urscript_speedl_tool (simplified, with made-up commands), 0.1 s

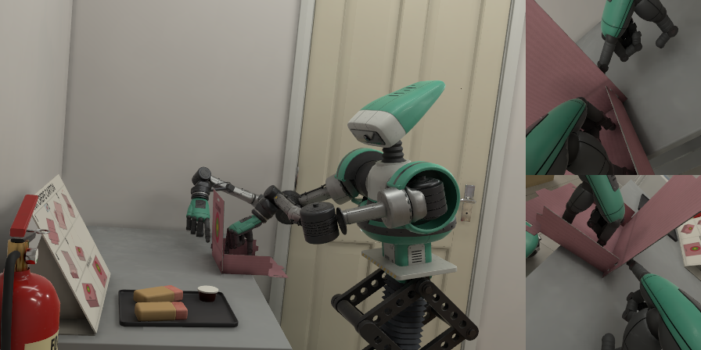R -159 469 2002, -1 100 5, 13 5 -99, 64, tips 16 17 107, 31 149 90, 6 43 75, -10 41 66, -22 39 60. L -35 481 1907, -1 100 1, 97 0 24, 42, tips 15 -6 126, 15 -82 129, 6 -45 63, -10 -43 56, -22 -42 51. Base. Camera 498, 1 11 99, 99 -10 0

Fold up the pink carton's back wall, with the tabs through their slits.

right: speedl(in_tool([-0.002, -0.003, 0.007, 0.00, 0.00, 0.00]), a=5)
right: rq_move(88)
right: set_thumb([0.000, 0.000, 0.000])
right: set_index([-0.008, -0.006, 0.020])
right: set_middle([0.000, 0.000, 0.000])
right: set_ring([0.000, 0.000, 0.000])
right: set_little([0.000, 0.000, 0.000])
left: speedl(in_tool([0.000, 0.000, 0.000, 0.00, 0.00, 0.00]), a=5)
left: rq_move(132)
left: set_thumb([0.000, 0.000, 0.000])
left: set_index([0.000, 0.000, 0.000])
left: set_middle([0.000, 0.000, 0.000])
left: set_ring([0.000, 0.000, 0.000])
left: set_little([0.000, 0.000, 0.000])
set_base([0.000, 0.000, 0.00])
